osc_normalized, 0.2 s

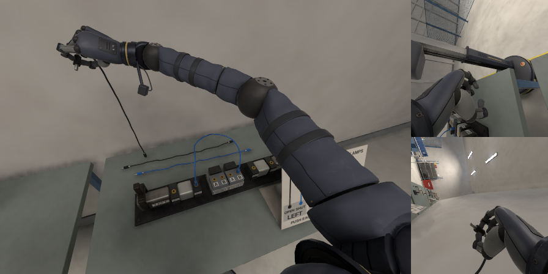R 656 208 597, 48 82 -32, -45 54 71, 3, tips 18 34 106, 19 58 108, 7 45 62, -10 43 56, -22 42 51. L 228 392 151, 24 -39 -89, 86 51 0, 16, tips 17 -25 106, 17 -69 108, 6 -44 74, -10 -40 66, -22 -39 59. Base. Camera 128 -21 744, 68 -19 -71, -27 -96 0

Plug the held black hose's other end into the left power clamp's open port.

[-0.009, 0.017, -0.001, -0.001, -0.005, 0.006, 1.00, 0.000, 0.000, 0.000, 0.000, 0.000, 0.000, 0.000, 0.000, 0.000, 0.000, 0.000, 0.000, 0.000, 0.000, 0.000, -0.011, 0.006, 0.000, 0.000, 0.000, 0.007, 0.67, 0.000, 0.000, 0.000, 0.000, 0.000, 0.000, 0.000, 0.000, 0.000, 0.000, 0.000, 0.000, 0.000, 0.000, 0.000, 0.000, 0.000, 0.000]
